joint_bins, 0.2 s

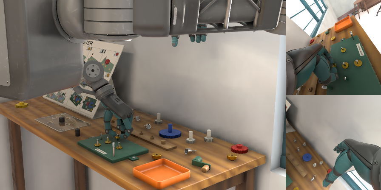R joints 88 47 -74 120 -119 91 -111, 514 -130 1134, 0 0 -100, 100 0 0, 96, tips 15 -12 123, 21 106 124, 4 106 125, -13 107 122. L joints 68 42 -98 97 96 -40 -43, 462 72 819, -1 0 -100, -5 100 0, 7, tips 18 -31 107, 18 -61 108, 7 -44 65, -10 -42 57. Torso joints 371. Base. Camera -546 -700 1278, 80 54 -24, 56 -83 -1

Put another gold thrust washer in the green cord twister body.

128 128 128 128 128 128 128 255 128 128 128 128 128 128 128 128 128 128 128 128 125 127 128 126 127 130 126 0 128 128 128 128 128 128 128 128 128 128 128 128 128 128 128 128
